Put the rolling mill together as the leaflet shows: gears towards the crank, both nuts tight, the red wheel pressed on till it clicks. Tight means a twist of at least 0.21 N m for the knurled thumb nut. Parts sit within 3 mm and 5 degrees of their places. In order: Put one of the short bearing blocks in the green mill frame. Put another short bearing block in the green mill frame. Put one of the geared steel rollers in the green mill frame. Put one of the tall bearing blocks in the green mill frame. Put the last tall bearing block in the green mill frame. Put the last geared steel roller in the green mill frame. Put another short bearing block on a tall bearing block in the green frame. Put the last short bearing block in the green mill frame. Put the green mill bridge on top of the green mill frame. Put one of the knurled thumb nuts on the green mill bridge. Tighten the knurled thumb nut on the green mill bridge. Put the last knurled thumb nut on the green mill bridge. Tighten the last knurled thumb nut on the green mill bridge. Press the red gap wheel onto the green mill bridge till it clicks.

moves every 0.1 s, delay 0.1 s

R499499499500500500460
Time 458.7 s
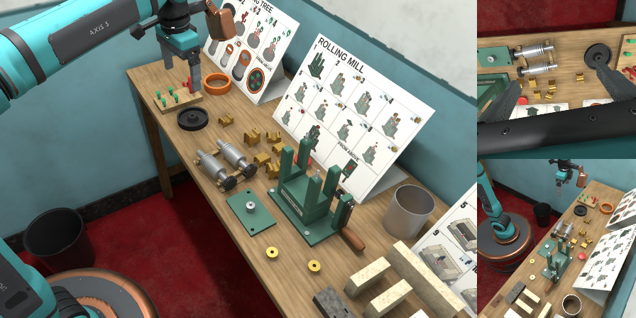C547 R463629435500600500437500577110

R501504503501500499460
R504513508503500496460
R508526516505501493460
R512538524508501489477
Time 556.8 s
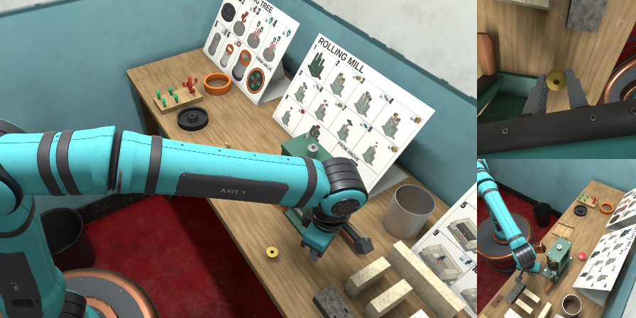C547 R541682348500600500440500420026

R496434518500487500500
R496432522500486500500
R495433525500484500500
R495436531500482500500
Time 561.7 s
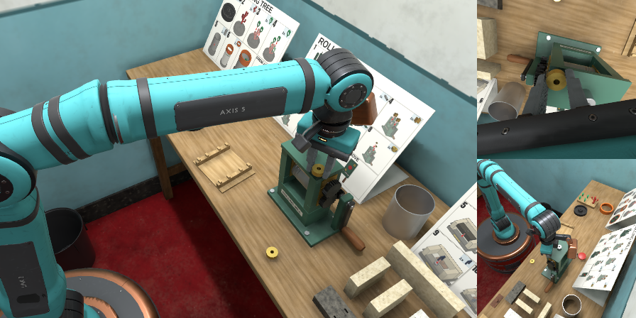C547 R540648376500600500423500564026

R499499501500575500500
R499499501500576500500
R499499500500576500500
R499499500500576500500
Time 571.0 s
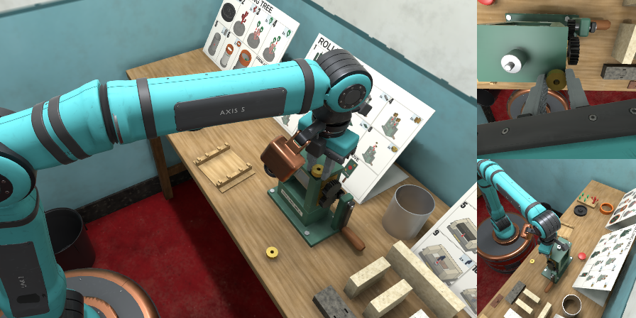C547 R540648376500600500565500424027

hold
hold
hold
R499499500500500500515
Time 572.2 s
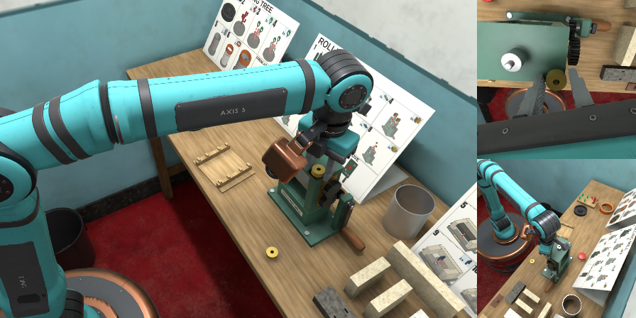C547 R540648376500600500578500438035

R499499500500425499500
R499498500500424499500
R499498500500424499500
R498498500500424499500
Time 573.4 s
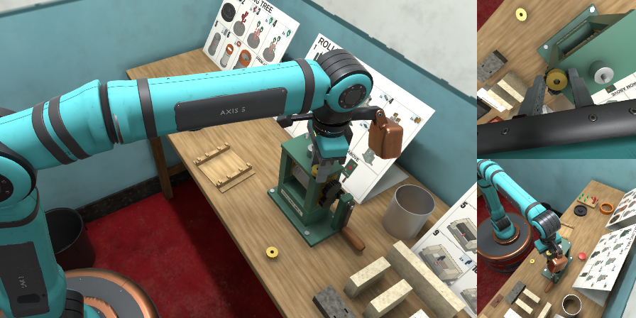C547 R540648376500600500479500598035

R499499500500425500500
R499498500500424500500
R499498500501424500500
R499498500501424500500
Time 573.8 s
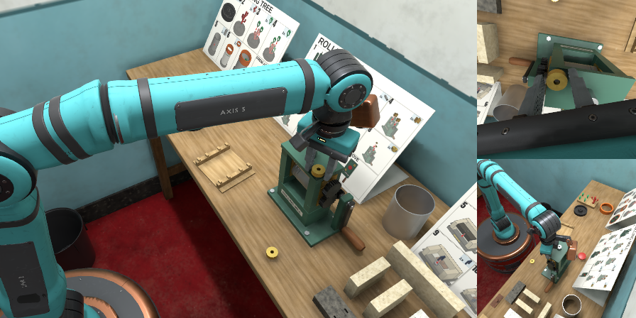C547 R540648376500600499415500552035

R498499500501424500500
R498499501500424500500
R498499501500424500500
R499498500500424500500
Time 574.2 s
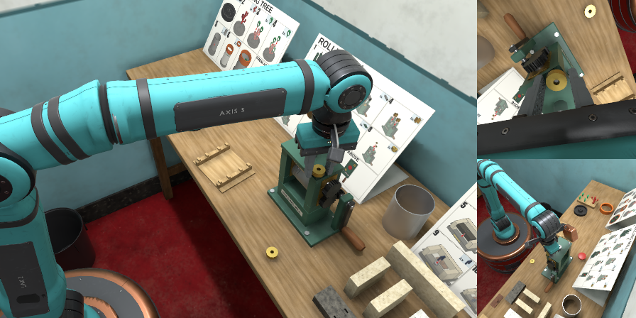C547 R540648376500600500404500473035

R499498500500424500500
R499498500500424500500
R499499500499426500500
R499499500499443500500
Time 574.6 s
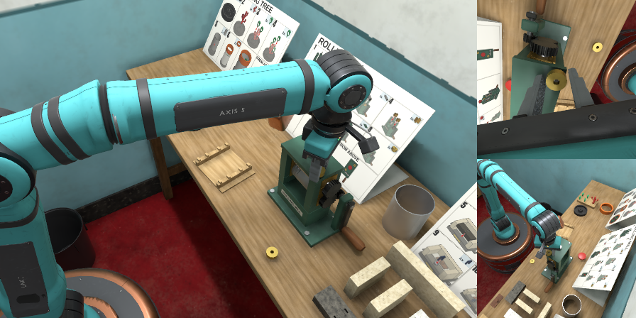C547 R540648376500600501454501411035

R499499500499465500500
hold
hold
hold
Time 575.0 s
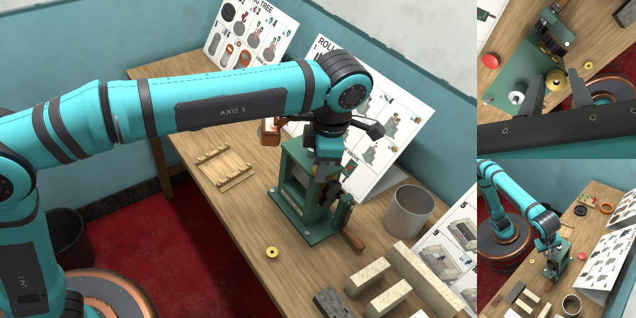C547 R540648376500600500493500400035

hold
R498499500500500500465
hold
hold
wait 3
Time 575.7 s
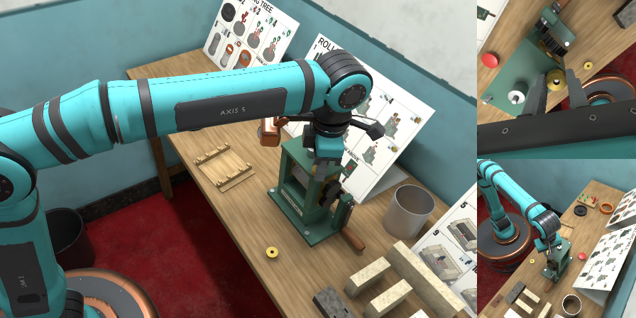C547 R540648376500600500494500400027

R499498500500502500500
R499498500500519500500
R499498500500541500500
R499498500500561500500
R499498500500571500500
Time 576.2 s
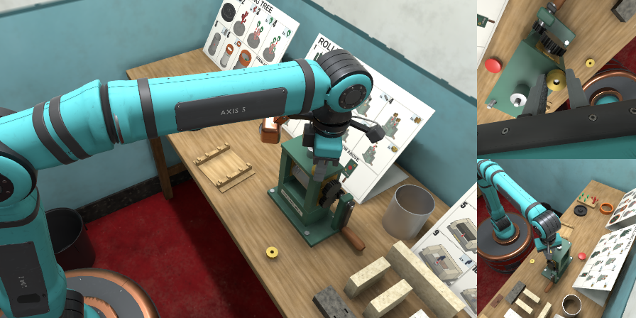C547 R540648376500600500478500402027

R499498500500574499500
R499498500500575499500
R499498500500576499500
R499498500500576499500
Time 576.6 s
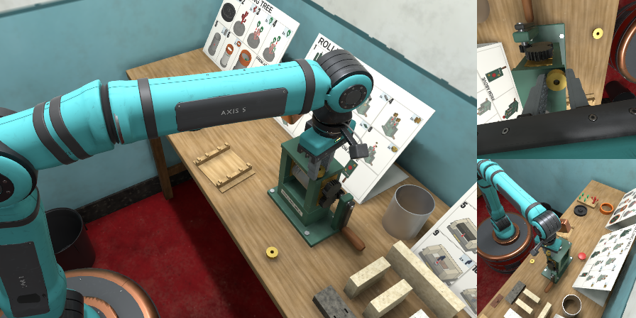C547 R540648376500600500416500445027

R499498500500576499500
R499498500500576499500
R499498500500576499500
R499498500500576499500
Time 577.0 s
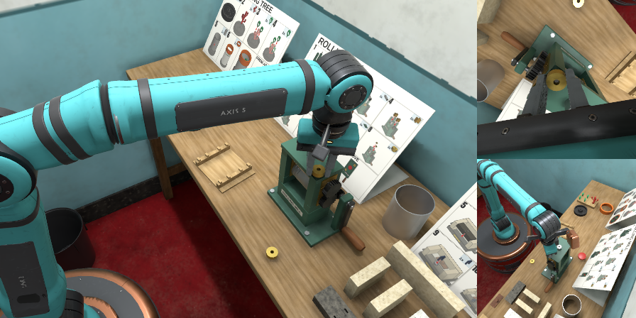C547 R540649376500600500403500524027

R499498500500576500500
R499498500500576500500
R499498500500576500500
R499498500499575500500
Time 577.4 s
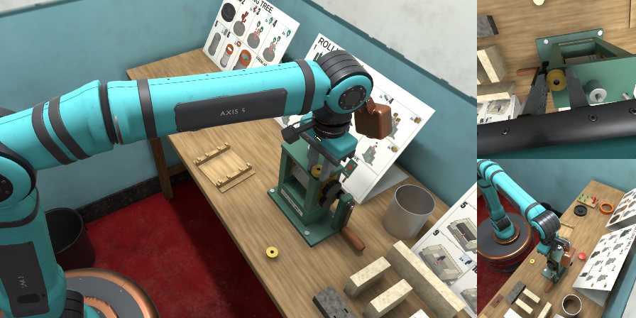C547 R540649376500600500452499588027

R499498500499575500500
R499498500500575500500
R499498500500576500500
R499498500499576500500
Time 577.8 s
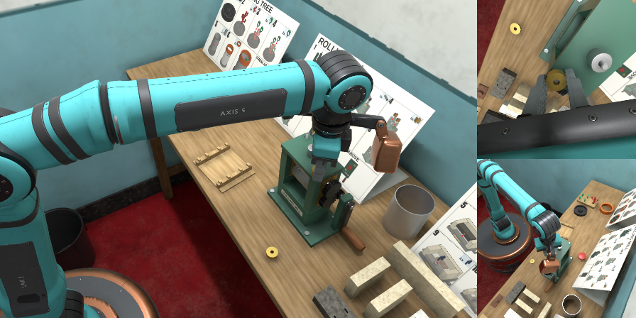C547 R540649376500600500531500595027

R499498500499576500500
R499498500500576500500
R499498500500576500500
R499498500500576500500
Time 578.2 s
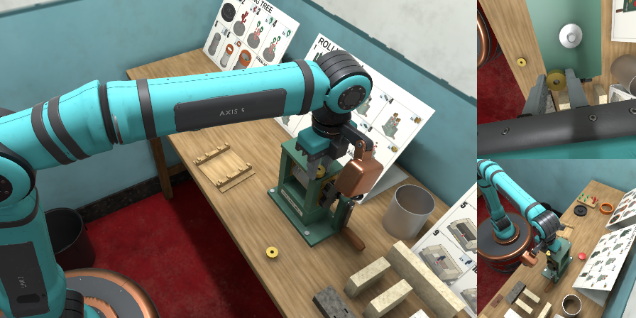C547 R540649376500600500591500542027

R499498500500576500500
R499498500500576500500
R499498500500576500500
R499498500500564500500
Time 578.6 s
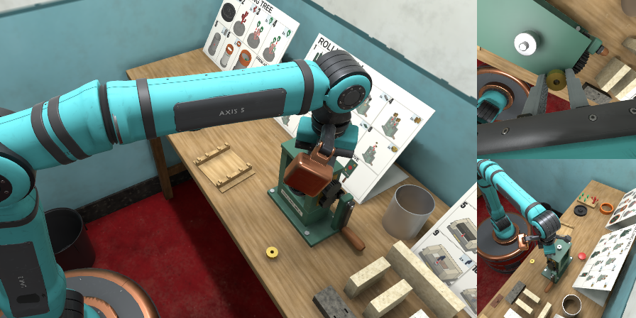C547 R540649376500600500593500462027

R499498500500542500500
hold
hold
hold
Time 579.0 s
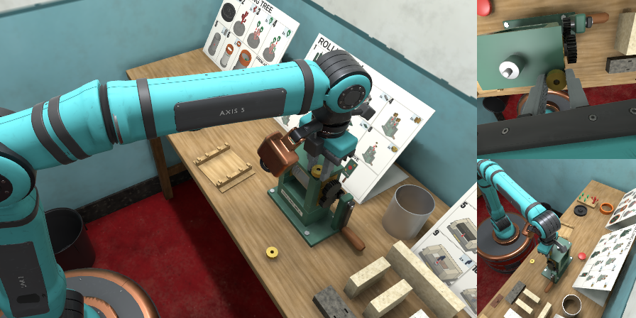C547 R540649376500600500559500419027

hold
hold
R499498500500500500515
R499498500500500500508
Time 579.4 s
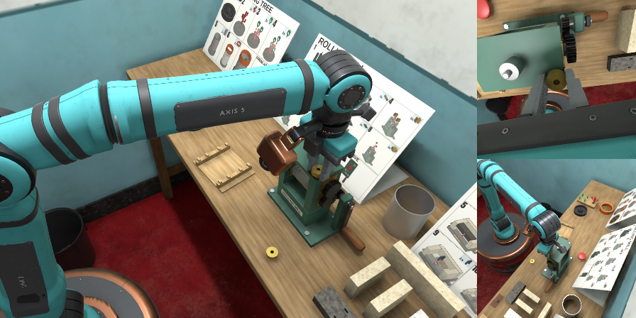C547 R540649376500600500557500418029

hold
R498499500
R498499500500488500500
R498499500500466500500
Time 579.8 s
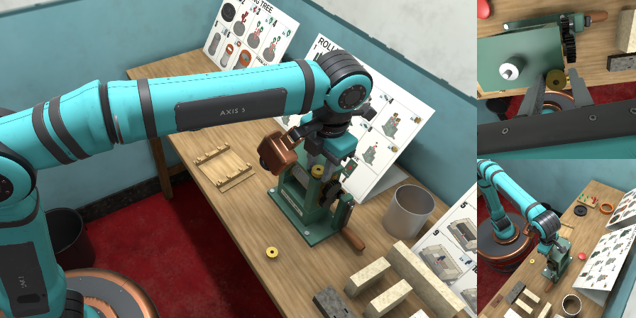C547 R540649376500600500558500418035

R498499500500445500500
R499499500500431500500
R499499500500426500500
R499498500500424500500
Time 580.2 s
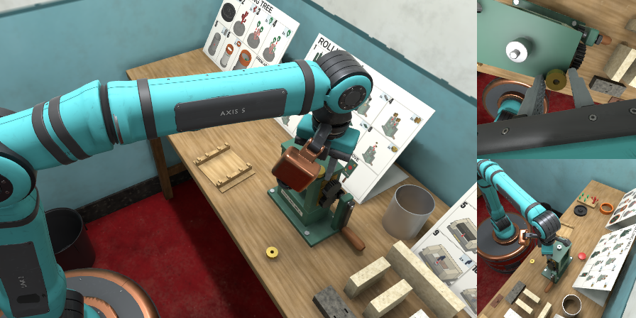C547 R540649376500600500592500461035

R498498500500424500500
R498498500500424499500
R498499500500424499500
R498499500500424499500
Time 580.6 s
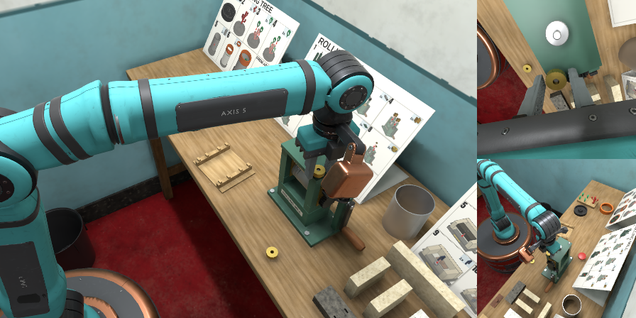C547 R540649376500600500591500541035

R498499501500424499500
R499498501500425500500
R499498500500425500500
R499498500500424500500
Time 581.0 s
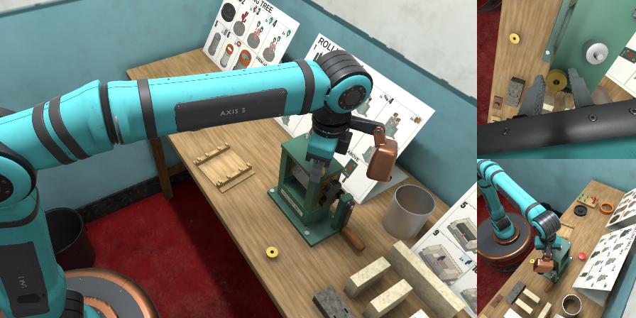C547 R540649376500600500532500595035

R498499500500424499500
R498499500500424499500
R498499500500424500500
R499498500500424500500
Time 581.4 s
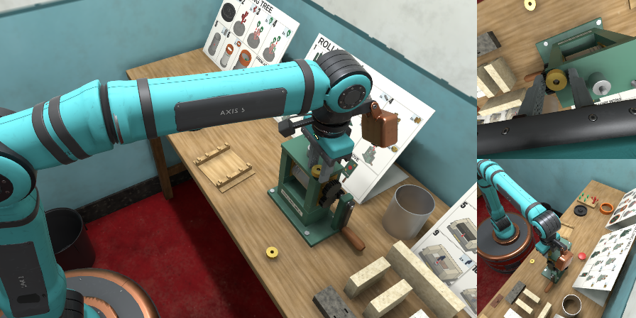C547 R540649376500600500453500588035

R499498500500424500500
R499498500501424500500
R498499500500424500500
R499499500500425500500
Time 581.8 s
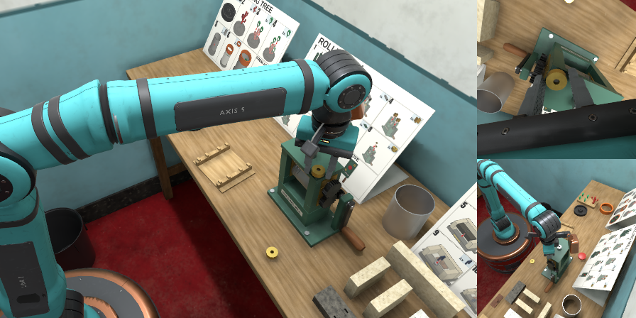C547 R540649376500600500403500525035

R499499500500425500500
R499498500500425500500
R499498500500424501500
R499498500500424500500
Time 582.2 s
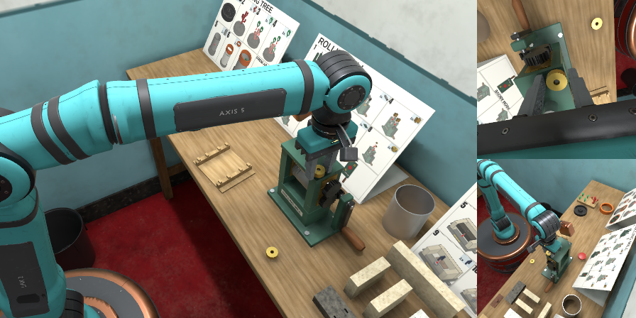C547 R540649376501600500415501447035

R499499500500424500500
R498499500500431500500
R498499500499451500500
hold
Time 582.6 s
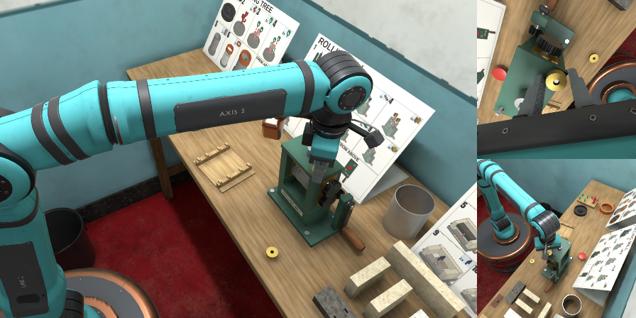C547 R540649376500600501478501402035

hold
hold
hold
hold
R499498500500500500465
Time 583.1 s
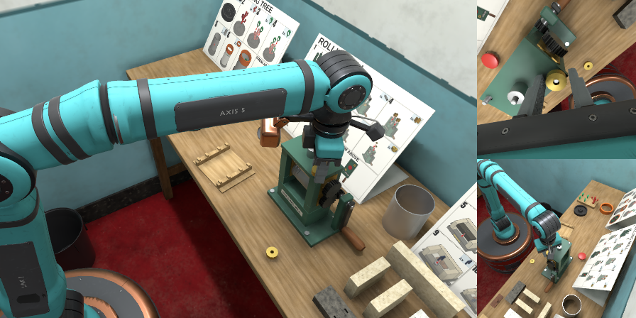C547 R540649376500600500493500400035

hold
hold
hold
R498498500500507500500
R498498500500527500500
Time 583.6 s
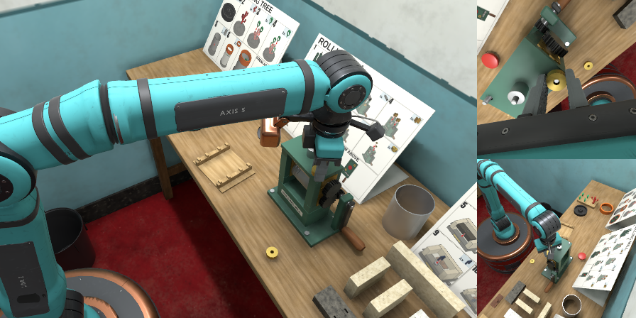C547 R540649376500600500493500400026

R498498500500549500500
R498498500500566500500
R499499500500573500500
R499499500500575500500
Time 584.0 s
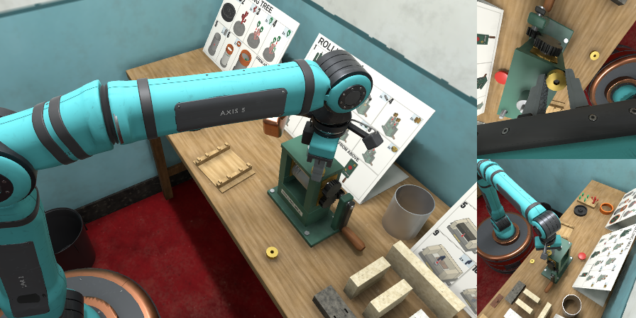C547 R540649376500600500455500411026

R499499500500575500500
R499499500500575500500
R499499500500576500500
R499499500500576500500
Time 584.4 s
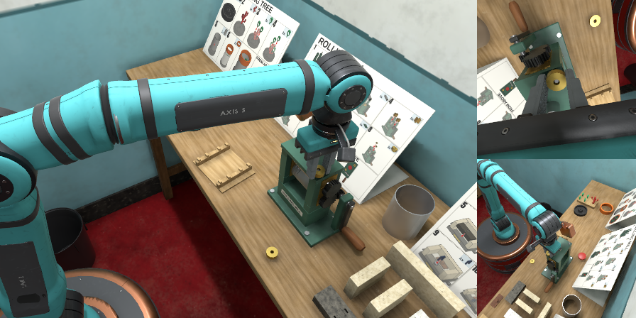C547 R540649376500600500404500471026

R499499500500576500500
R499499500500576500500
R499499500500576500500
R499499500500576500500
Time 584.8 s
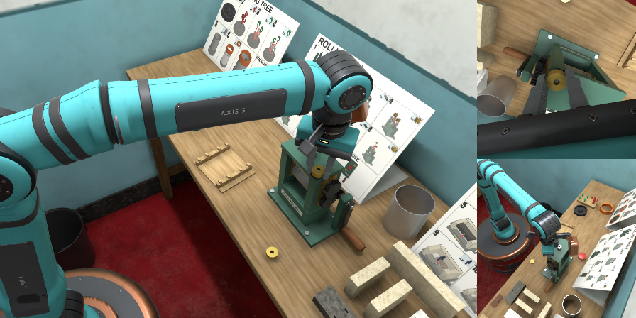C547 R540649376500600500414500550026

R499499500500576500500
R499499500500576500500
R499499500500576500500
R499499500500576500500
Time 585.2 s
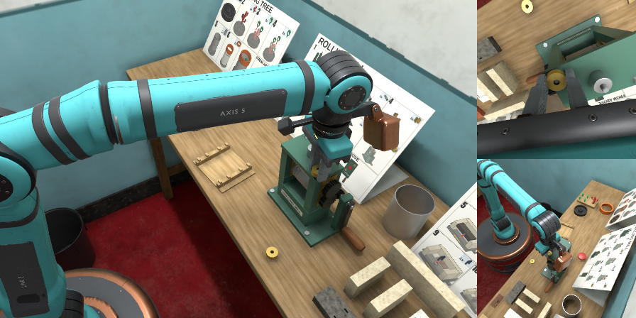C547 R540649376500600500478500598026

R499499500500576500500
R499499500500576500500
R499499500500575500500
R499499500500575500500
